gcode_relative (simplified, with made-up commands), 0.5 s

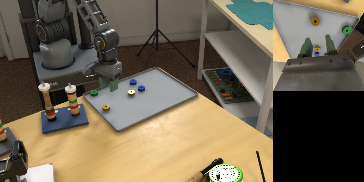R 401 148 96, 4 -6 -100, -84 -54 0, 41. Base. Camera 1396 -92 729, -79 28 -55, 36 93 -4

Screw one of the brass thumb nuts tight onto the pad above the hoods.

G91 G1 X-1.3 Y13.6 Z-33.1 A2.7 B1.8 C-0.1 S40.9
